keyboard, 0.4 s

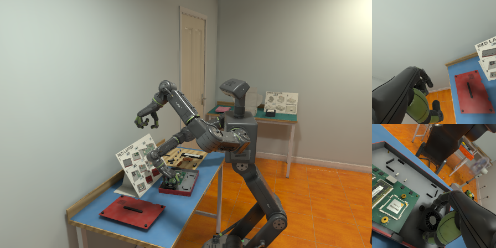R -103 839 1466, 0 100 2, 97 0 -25, 53, tips 15 11 125, 24 79 125, 6 80 124, -10 43 56, -22 42 51. L -184 373 1159, 1 100 -1, 100 -1 -2, 18, tips 17 -23 106, 17 -70 108, 6 -43 74, -10 -40 66, -22 -39 60. Base. Camera 877, 0 29 96, 100 0 0

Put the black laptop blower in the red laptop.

R> d1 f3 s1 x15
